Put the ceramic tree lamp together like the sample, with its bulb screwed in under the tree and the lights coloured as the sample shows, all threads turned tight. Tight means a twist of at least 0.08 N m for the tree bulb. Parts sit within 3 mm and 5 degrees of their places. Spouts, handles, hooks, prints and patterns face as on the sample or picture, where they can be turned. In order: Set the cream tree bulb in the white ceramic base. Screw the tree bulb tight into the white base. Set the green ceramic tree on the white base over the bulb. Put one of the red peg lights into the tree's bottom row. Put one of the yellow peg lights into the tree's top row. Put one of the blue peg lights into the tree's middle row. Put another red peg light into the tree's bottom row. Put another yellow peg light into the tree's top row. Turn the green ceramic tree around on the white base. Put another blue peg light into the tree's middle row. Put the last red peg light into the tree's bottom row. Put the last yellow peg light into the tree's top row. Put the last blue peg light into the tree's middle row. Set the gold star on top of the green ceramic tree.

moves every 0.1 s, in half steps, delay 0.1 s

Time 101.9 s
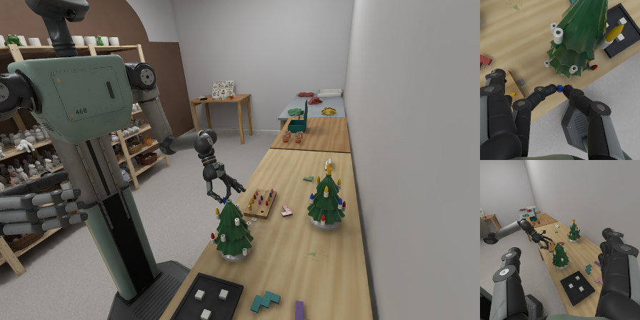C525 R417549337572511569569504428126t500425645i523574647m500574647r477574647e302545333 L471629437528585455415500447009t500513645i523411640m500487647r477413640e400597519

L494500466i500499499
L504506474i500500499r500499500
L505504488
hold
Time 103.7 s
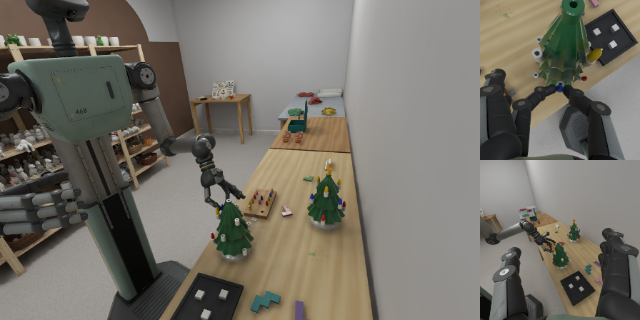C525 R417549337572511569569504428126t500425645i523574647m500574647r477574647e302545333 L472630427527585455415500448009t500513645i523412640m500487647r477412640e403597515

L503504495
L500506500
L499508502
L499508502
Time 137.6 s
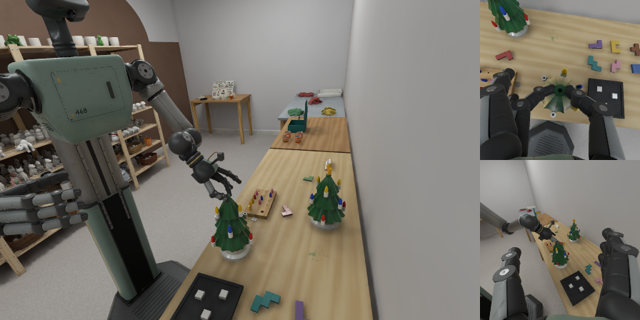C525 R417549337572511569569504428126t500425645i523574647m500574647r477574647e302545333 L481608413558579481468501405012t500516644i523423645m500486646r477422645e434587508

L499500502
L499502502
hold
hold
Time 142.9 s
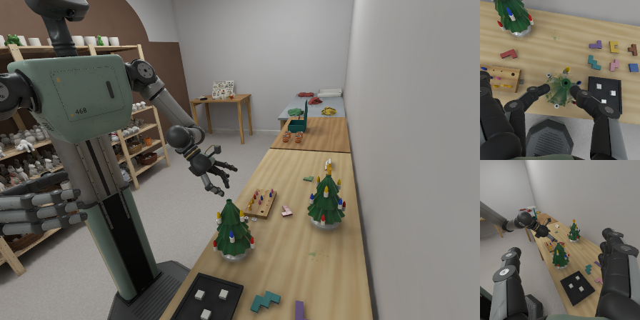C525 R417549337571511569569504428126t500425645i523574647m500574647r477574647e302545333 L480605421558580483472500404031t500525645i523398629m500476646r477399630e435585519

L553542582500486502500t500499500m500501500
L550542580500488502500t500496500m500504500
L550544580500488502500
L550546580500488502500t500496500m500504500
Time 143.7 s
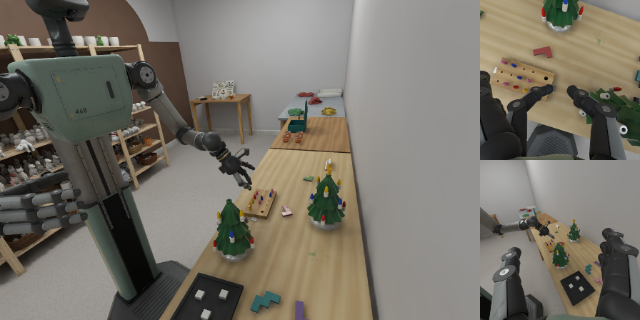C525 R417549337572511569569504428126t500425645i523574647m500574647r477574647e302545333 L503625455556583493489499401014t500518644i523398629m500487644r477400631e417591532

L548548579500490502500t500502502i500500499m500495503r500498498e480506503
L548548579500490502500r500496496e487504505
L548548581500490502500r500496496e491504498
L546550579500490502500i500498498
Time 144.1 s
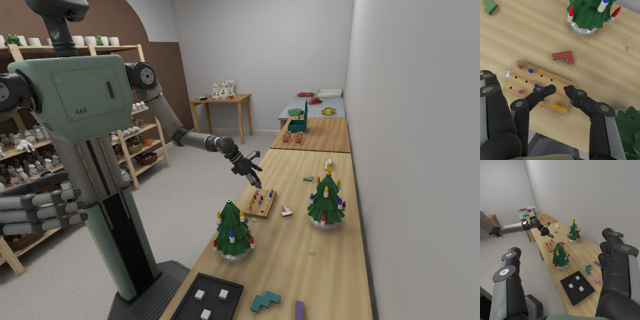C525 R417549337572511569569504428126t500425645i523574647m500574647r477574647e302545333 L514635472555584498497499400017t500519645i523401632m500484646r477400632e412592532

L543550576500490502500t500501500
L539552567500492502500m500499500
L532552554500494500500i500498498
L519544535
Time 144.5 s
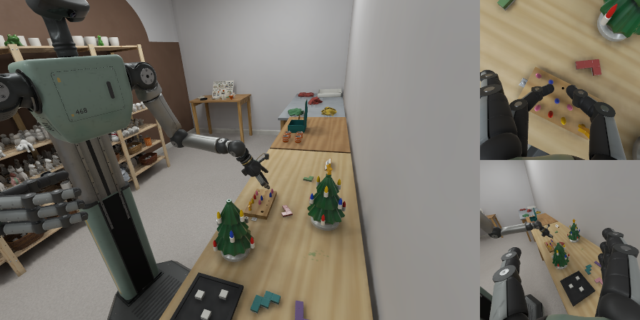C525 R417549337572511569569504428126t500425645i523574647m500574647r477574647e302545333 L523647487553585501503499400020t500520645i523402633m500482647r477400632e413592531

L506532517
L501516506i500497498
hold
Li500496497
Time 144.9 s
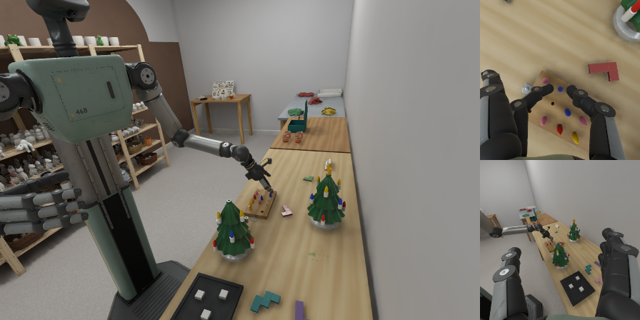C525 R417549337572511569569504428126t500425645i523574647m500574647r477574647e302545333 L525653490553585502504499400020t500520645i523403634m500482647r477400632e414592531

Li500495496
L498500500
L498514499e511496502
L499528496
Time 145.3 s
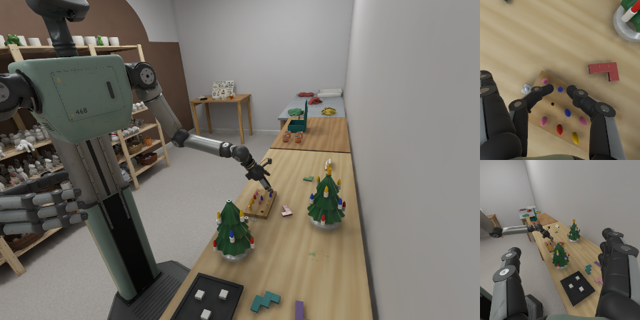C525 R417549337572511569569504428126t500425645i523574647m500574647r477574647e302545333 L525653490553585502504499400020t500520645i523398630m500482647r477400632e414592531

L501532498500500500500
L500532500t500498500m500502500r500497497
L498524500t500495500m500505500
L496514501t500495500
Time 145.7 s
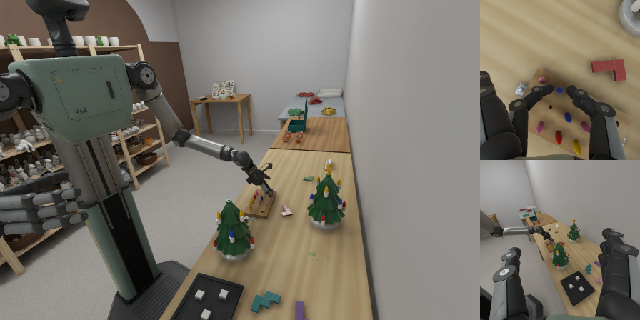C525 R417549337572511569569504428126t500425645i523574647m500574647r477574647e302545333 L525661489553585502504500400019t500519645i523397629m500483647r477401632e415592530

Lt500495500m500505500
L499500502t500495500m500505500
Lt500497500m500502500
L499498502t500497499i500501501m500505498r500497497
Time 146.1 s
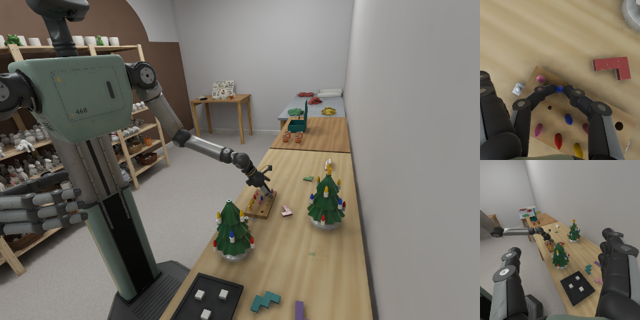C525 R417549337572511569569504428126t500425645i523574647m500574647r477574647e302545333 L525661489553585502504499400010t500514645i523397629m500487647r477401632e415592530

L499488502t500494497i500504503m500510495r500499499
L499474502t500492496i500506505m500514494r500503502
L500456502i500506505r500505504
L496444499t500491497i500506505r500505504
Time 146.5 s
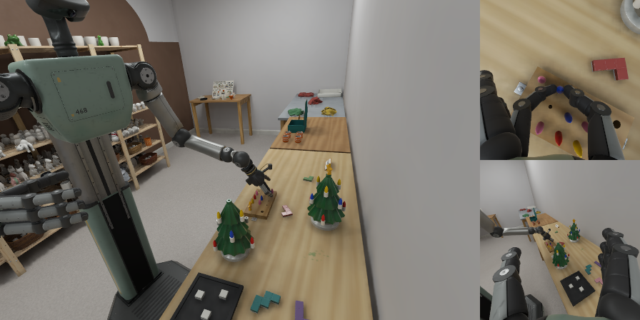C525 R417549337571511569569504428126t500425645i523574647m500574647r477574647e302545333 L525658489553585502504499400008t500514645i523402633m500488646r477405636e414592531

L477438481500506500500i500506505r500503502e490502509
L455440459500514500500i500507505r500502502e480504511
L437454443500520500500e471504509
L428468433500522500500e470504505
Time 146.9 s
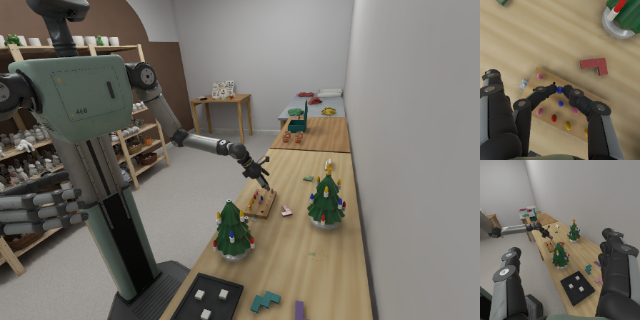C525 R417549337571511569569504428126t500425645i523574647m500574647r477574647e302545333 L518645483553585498498500400008t500513645i523409639m500488646r477409639e409593533

L428476431500522500500i500504502m500514494r500501501e475504506
L428478431500524500500i500504503e481502507
L428478433500524500500i500505503e485500506
L428478431498524500500e488500503
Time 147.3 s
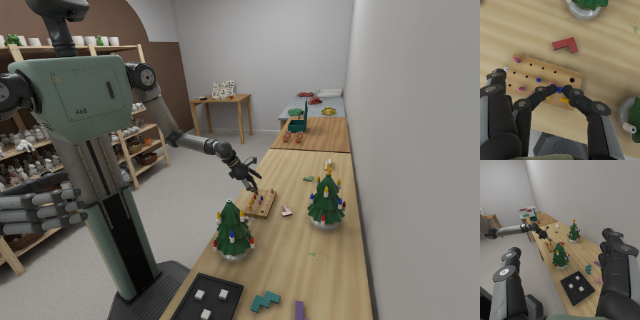C525 R417549337571511569569504428126t500425645i523574647m500574647r477574647e302545333 L502640467552585490480500402008t500513645i523413641m500488646r477411640e405593536

L430478431498524500500i500500499e494500501
L428478431500524500500i500500499
L428478431500524500500i500502501
L428478431498526500500i500505502
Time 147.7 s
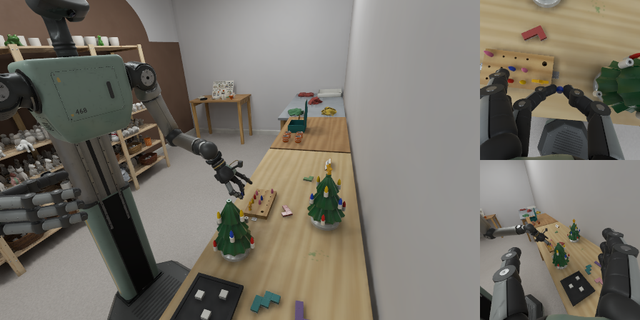C525 R417549337571511569569504428126t500425645i523574647m500574647r477574647e302545333 L486636452550585480463500407008t500513645i523416642m500488646r477411640e405592537

L428476431498524500500
L428476431500522500500e526500488
L432478432500524500500i500502501e526502479
L441484436499524502500e511506470
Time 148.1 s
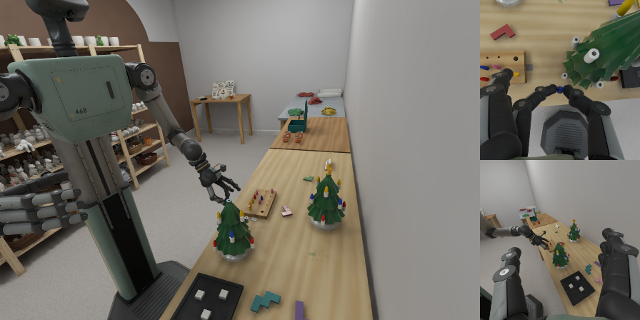C525 R417549337572511569569504428126t500425645i523574647m500574647r477574647e302545333 L470631436546584472447501415008t500513645i523421644m500488646r477411640e410592535

L459488448499518502500e505508468
L474494461500512500500e503508468
L493500471e499510471
L505504478498502500500e500508473
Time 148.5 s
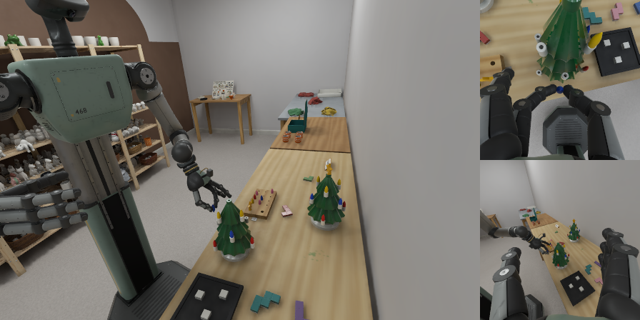C525 R417549337572511569569504428126t500425645i523574647m500574647r477574647e302545333 L463629425542585467437501422008t500513645i523422645m500488646r477411640e412593529

L508502490e500504484
Le500502492
hold
hold
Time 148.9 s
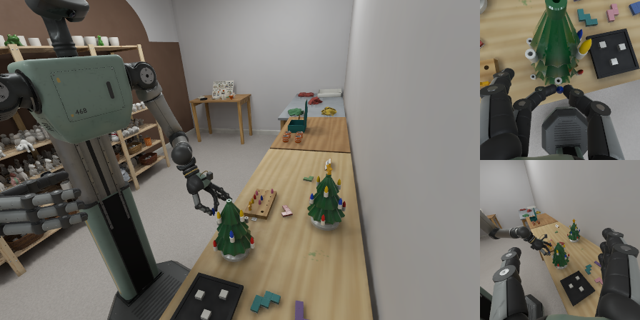C525 R417549337572511569569504428126t500425645i523574647m500574647r477574647e302546333 L464630423541585466437500422008t500513645i523422645m500488646r477411640e412594528

L499500504
hold
L504500499
L513502493
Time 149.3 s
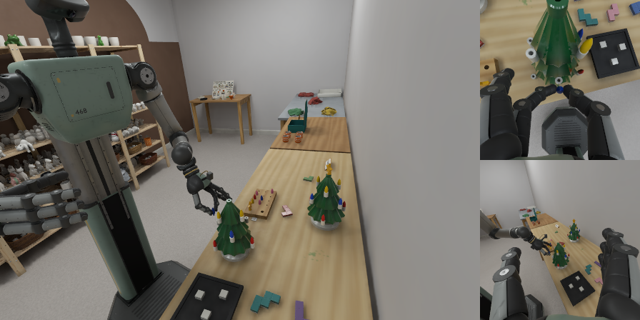C525 R417549337572511569569504428126t500425645i523574647m500574647r477574647e302546333 L464630422541585466437500422008t500513645i523422645m500488646r477411640e412594527

L518504491
L517506492
L509506496
L504504499
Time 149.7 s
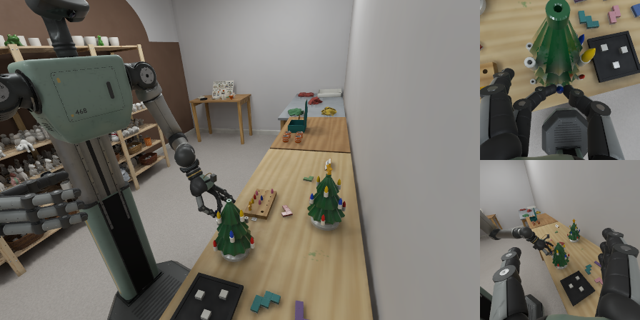C525 R417549337572511569569504428126t500425645i523574647m500574647r477574647e302546333 L467631420541585466437500422008t500513645i523422645m500488646r477411640e412594524

L500506502
L501508504
L501510504
L499510502
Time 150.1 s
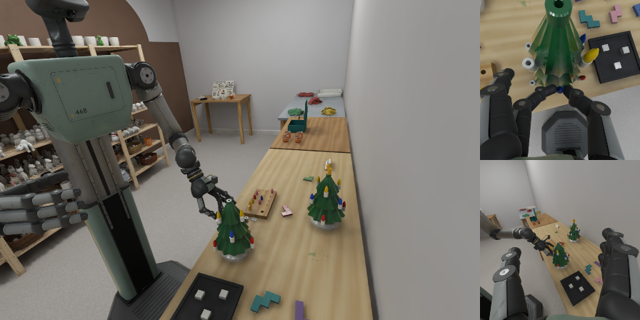C525 R417549337572511569569504428126t500425645i523574647m500574647r477574647e302546333 L468633420541585466437500422008t500513645i523422645m500488646r477411640e413594524

L499508502
L499508502
L499508502
hold
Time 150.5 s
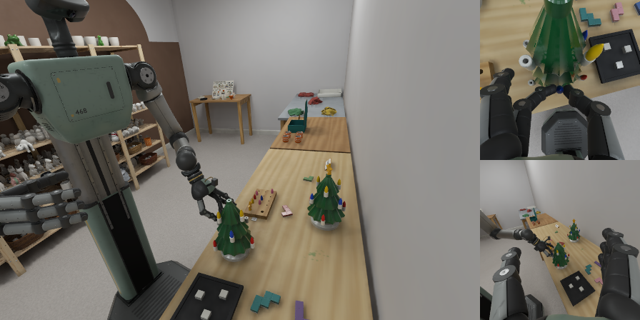C525 R417549337572511569569504428126t500425645i523574647m500574647r477574647e302546333 L468635420541585466437500422008t500513645i523422645m500488646r477411640e413594525

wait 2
Lt500496498m500507497
Lt500499500m500501500
Lt500501500m500499500
hold
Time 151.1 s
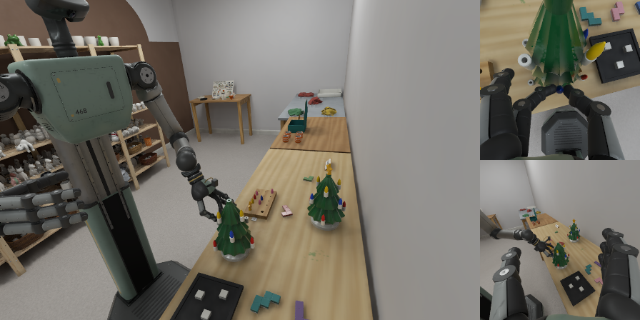C525 R417549337572511569569504428126t500425645i523574647m500574647r477574647e302546333 L468635420541585466437500422010t500514645i523422645m500487647r477411640e413594525

Lt500501500m500500499
Lt500502500m500499500
Lt500506500i500498499m500495500r500499499
Li500488493r500493495
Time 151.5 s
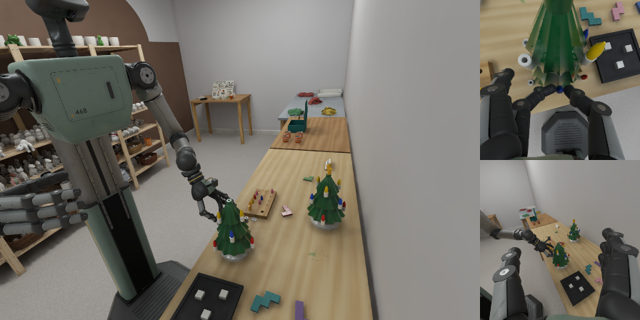C525 R417549337572511569569504428126t500425645i523574647m500574647r477574647e302546333 L468635420541585466437500422013t500516645i523422645m500486647r477411640e413594525

Lt500503500i500483491m500497500r500490492
Li500484490
L494492508i500487491r500493494
L483480516i500495496
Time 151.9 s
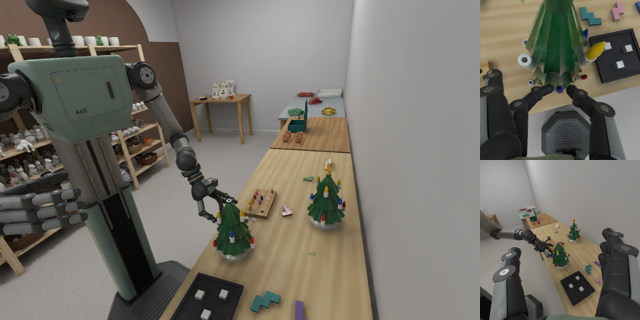C525 R417549337572511569569504428126t500425645i523574647m500574647r477574647e302546333 L467635420541585466437500422020t500520645i523405636m500482647r477405636e413594525

L477474534500502500500
L477476557500506500500i500496496
L488496579500512500500i500496497r500496497e415502541
L510522594500520498500i500496496e390504522
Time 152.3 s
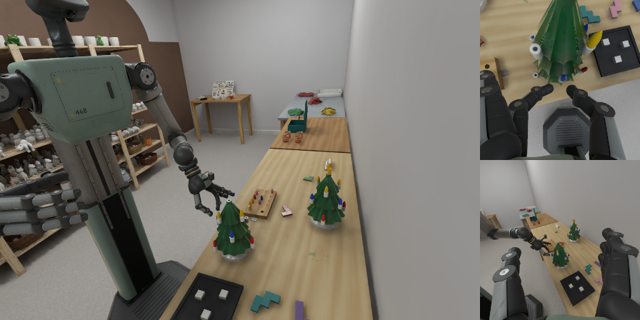C525 R417549337571511569569504428126t500425645i523574647m500574647r477574647e302545333 L463631429540585465434500425020t500520645i523401632m500482647r477400632e402594533

L528538598500524498500r500498498e401506499
L534544599502528500500i500498498e445504495
L539538585502532500500e506498507
L541530568500536500500e548492521
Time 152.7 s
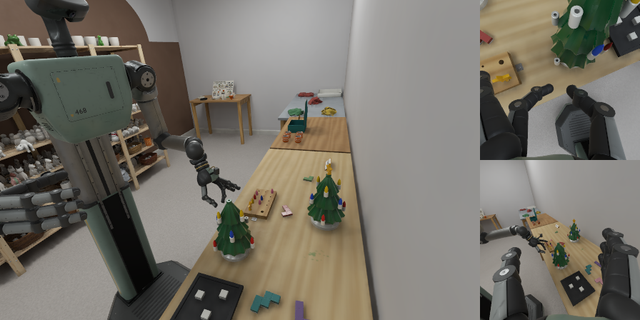C525 R417549337572511569569504428126t500425645i523574647m500574647r477574647e302545333 L469639449533584458421500439020t500520645i523397629m500482647r477398629e390594535

L545522559500538500500
L549518556500538500500
L552516555500538500500
L557514556500538500500
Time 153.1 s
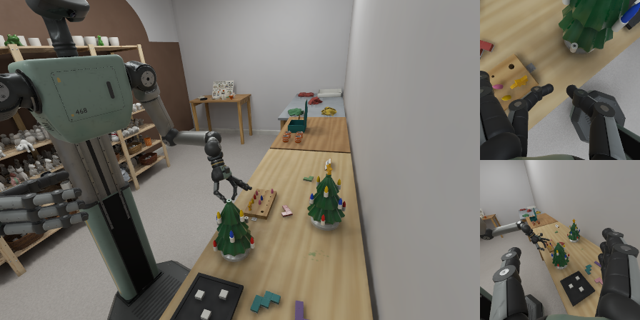C525 R417549337572511569569504428126t500425645i523574647m500574647r477574647e302545333 L479644461520584450407500463020t500520645i523397629m500482647r477397629e405591541

L564510559500540500500e608450540
L565508563500540500500e617430552
L567506566502538500500e618418547
L565506566502538500500e613418524
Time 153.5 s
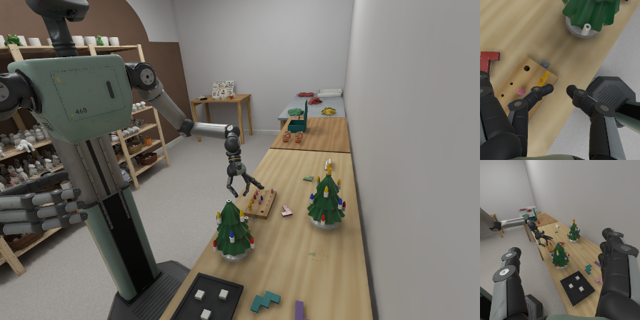C525 R417549337572511569569504428126t500425645i523574647m500574647r477574647e302545333 L492646474504584447400500492020t500520645i523397629m500482647r477397629e429577551

L558510562500536500500e595436493
L550516552500528500500
L535522535500518500500
L519526520
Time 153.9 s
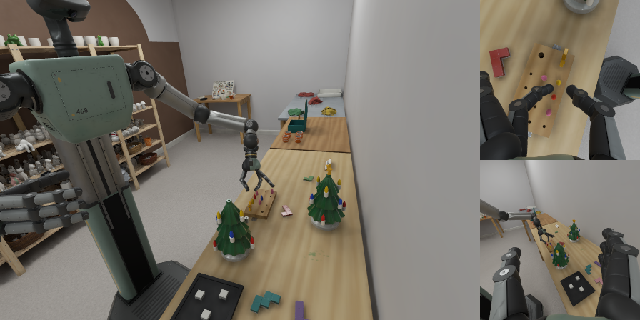C525 R417549337572512569569504428126t500425645i523574647m500574647r477574647e302545333 L505649487492584447401500515020t500520645i523397629m500482647r477397629e446567547

L504522509
L499510504
hold
hold
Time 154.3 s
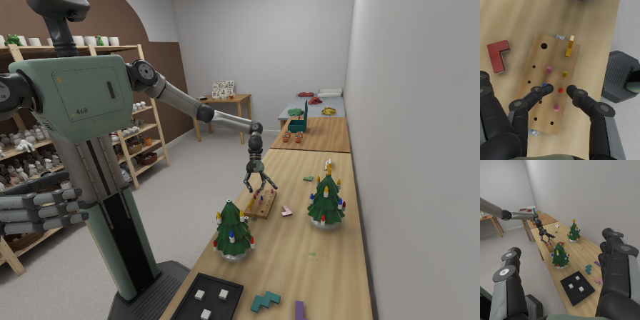C525 R417549337571512569569504428126t500425645i523574647m500574647r477574647e302545333 L507653489491584447401500517020t500520645i523397629m500482647r477397629e447567545

hold
hold
hold
L496500499
hold
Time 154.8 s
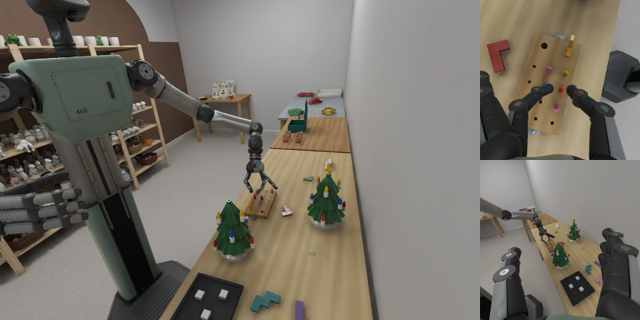C525 R417549337572512569569504428126t500425645i523574647m500574647r477574647e302545333 L506653488491585447401500517020t500520645i523397629m500482647r477397629e447567545

hold
hold
L497512503
L493526506
L493534504
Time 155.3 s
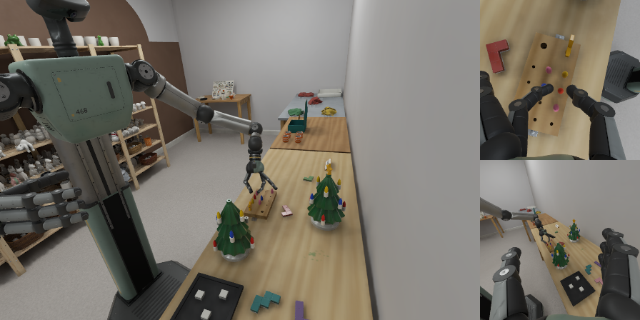C525 R417549337572512569569504428126t500425645i523574647m500574647r477574647e302545333 L506655489491585447401500517020t500520645i523397629m500482647r477397629e447568544

L496532501t500497500m500502500
L498522500t500494500m500506500
L500512500t500494500
Lt500494500m500506500
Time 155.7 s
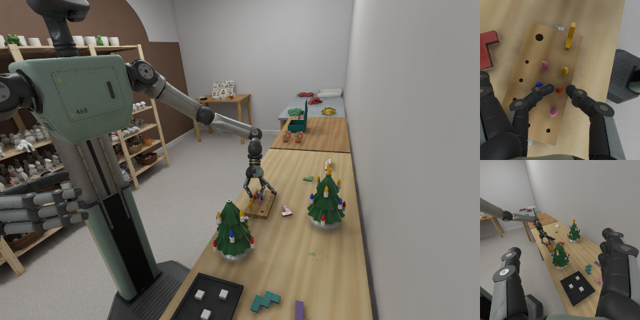C525 R417549337572512569569504428126t500425645i523574647m500574647r477574647e302545333 L506661489491584447401500517014t500517645i523397629m500485647r477397629e448569541

Lt500494500m500506500
Lt500497498i500501501m500504498
L499498502t500494497i500504503m500509496r500504503
L499488502t500492495i500506505m500514493r500506505
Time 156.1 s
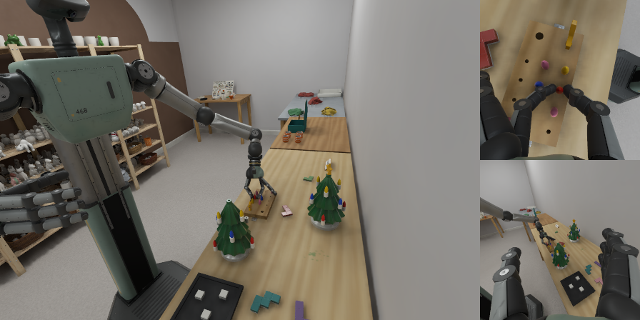C525 R417549337572512569569504428126t500425645i523574647m500574647r477574647e302545333 L506661489491585447401500517009t500514645i523398630m500487647r477398630e448569541

L498472500t500494497i500506505m500510496r500506505
L496456501t500497499i500506505m500506498r500506505
L496444499i500506505r500506505
L483434481500498500500i500507505r500507505e486488536
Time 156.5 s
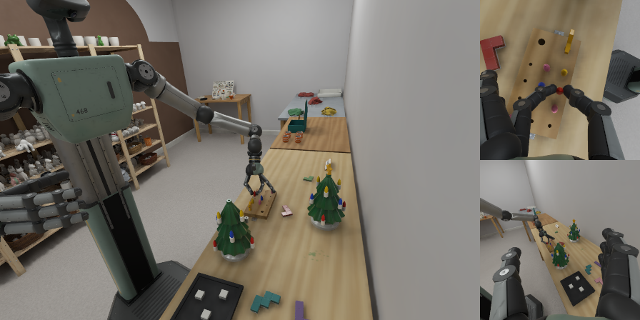C525 R417549337571512569569504428126t500425645i523574647m500574647r477574647e302545333 L505653489491585448401500517009t500514645i523405636m500488647r477406636e446567546

L470432460500492500500i500505503r500504502e479490542
L456448437500490500500e472504527
L450468422498488500500i500502501r500501501
L447482410498486500500r500502501
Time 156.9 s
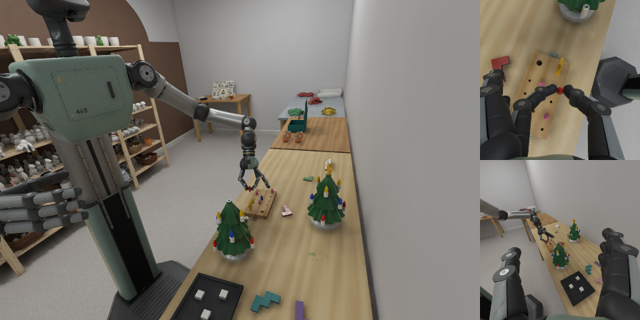C525 R417549337571512569569504428126t500425645i523574647m500574647r477574647e302545333 L497642476495585447400500510009t500514645i523411639m500488647r477410638e440568552

L453490408498486500500
L457496408498486500500
L457500408500486500500
L458502413500486500500
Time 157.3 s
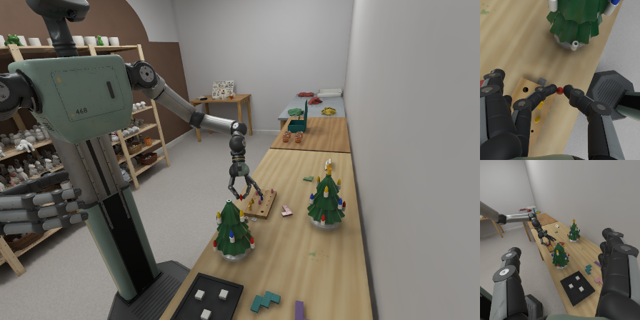C525 R417549337571512569569504428126t500425645i523574647m500574647r477574647e302545333 L488642456501585447400500499009t500514645i523411639m500488647r477412640e435576546

L462504421498486500500
L473504439498488500500
L483506455500492500500
L492508469
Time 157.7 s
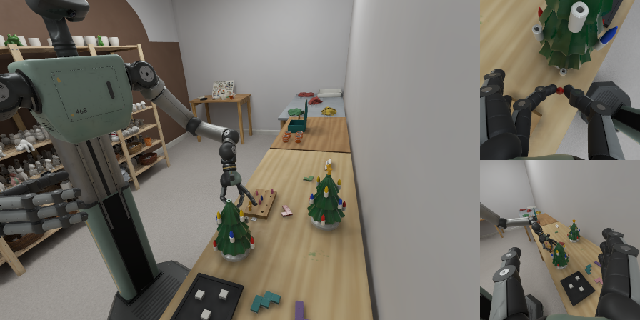C525 R417549337571511569569504428126t500425645i523574647m500574647r477574647e302545333 L482643441505585447400500490009t500514645i523411640m500488647r477412640e432582538

L499508478
L499504488
hold
hold
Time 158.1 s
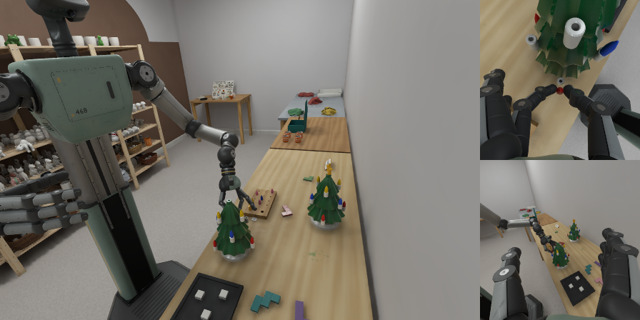C525 R417549337572511569569504428126t500425645i523574647m500574647r477574647e302545333 L482644437505585447400500490009t500514645i523411640m500488647r477412640e433583535

hold
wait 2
L501500504
hold
hold
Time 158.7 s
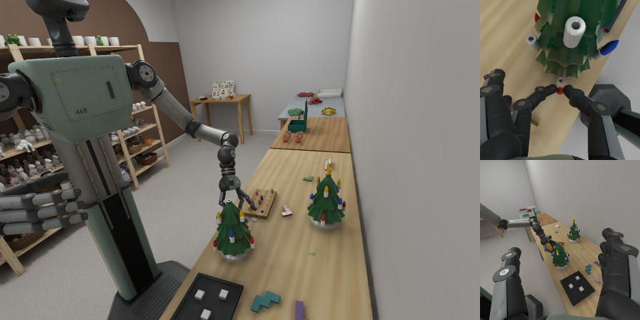C525 R417549337572511569569504428126t500425645i523574647m500574647r477574647e302545333 L482644438505585447400500490009t500514645i523411640m500488647r477412640e433583536

hold
L500500490
L499502480
L499502478
L498502484
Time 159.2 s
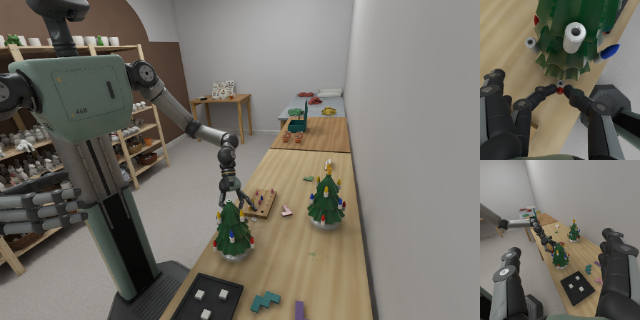C525 R417549337572511569569504428126t500425645i523574647m500574647r477574647e302545333 L482645435505585447400500490009t500514645i523411640m500488647r477412640e433583532

L498504492
L498506499
L498508500
L499508502
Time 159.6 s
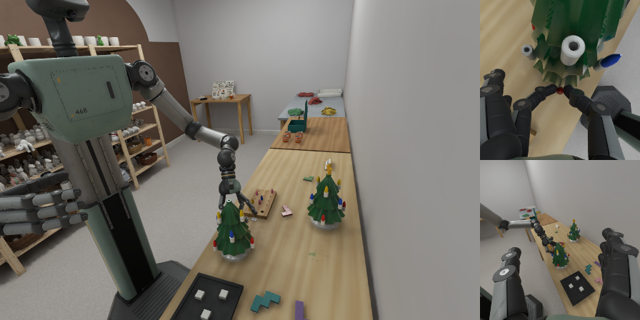C525 R417549337572511569569504428126t500425645i523574647m500574647r477574647e302545333 L482646433505585447400500490009t500514645i523411640m500488647r477412640e433584531

L500508502
L500510502
L499510502
L499510502
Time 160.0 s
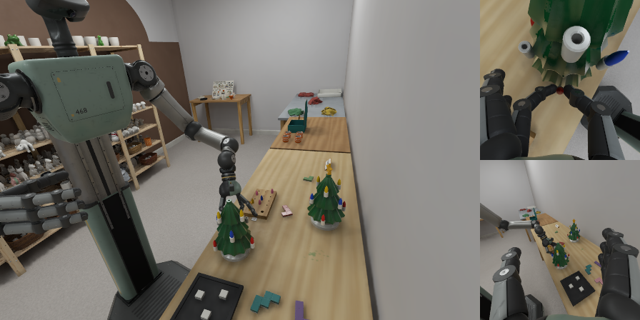C525 R417549337572511569569504428126t500425645i523574647m500574647r477574647e302545333 L482649433505585447400500490009t500514645i523411640m500488647r477412640e433584531

hold
hold
hold
Lt500498499m500503499
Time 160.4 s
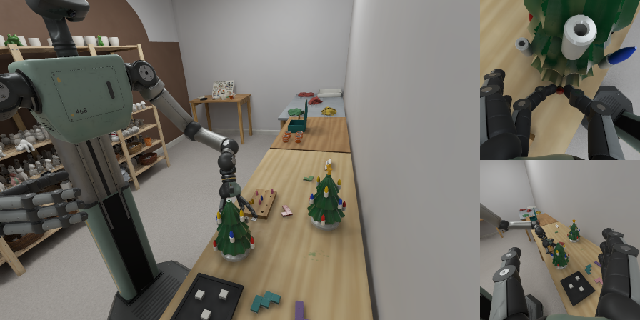C525 R417549337572511569569504428126t500425645i523574647m500574647r477574647e302545333 L482650433505585447400500490009t500514645i523411640m500488647r477412640e432584531

Lt500501500m500501500
Lm500499500
Lt500501500
Lt500501500m500499500
Lt500501500m500498500
